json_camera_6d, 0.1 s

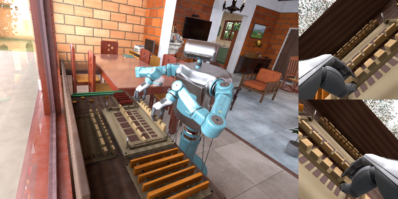R -65 7 1171, -13 90 42, -88 10 -47, 11, tips 15 33 124, 23 59 125, 6 59 125. L 46 111 981, -13 90 42, 88 -9 46, 11, tips 15 -33 124, 25 -59 125, 6 -60 125. Base. Camera 586, 13 -91 -40
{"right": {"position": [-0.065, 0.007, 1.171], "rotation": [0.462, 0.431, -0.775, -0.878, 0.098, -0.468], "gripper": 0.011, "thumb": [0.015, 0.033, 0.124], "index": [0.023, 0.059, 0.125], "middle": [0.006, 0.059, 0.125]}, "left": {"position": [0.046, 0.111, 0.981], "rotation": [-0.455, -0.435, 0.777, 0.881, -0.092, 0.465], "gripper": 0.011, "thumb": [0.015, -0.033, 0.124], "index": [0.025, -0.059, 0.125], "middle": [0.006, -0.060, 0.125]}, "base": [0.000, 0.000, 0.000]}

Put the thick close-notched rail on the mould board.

{"right": {"position": [-0.064, 0.012, 1.174], "rotation": [0.461, 0.432, -0.776, -0.879, 0.098, -0.467], "gripper": 0.000, "thumb": [0.016, 0.046, 0.120], "index": [0.022, 0.052, 0.123], "middle": [0.006, 0.054, 0.122]}, "left": {"position": [0.047, 0.117, 0.984], "rotation": [-0.456, -0.435, 0.777, 0.881, -0.092, 0.465], "gripper": 0.000, "thumb": [0.016, -0.047, 0.120], "index": [0.023, -0.052, 0.123], "middle": [0.006, -0.055, 0.123]}, "base": [0.000, 0.000, 0.000]}
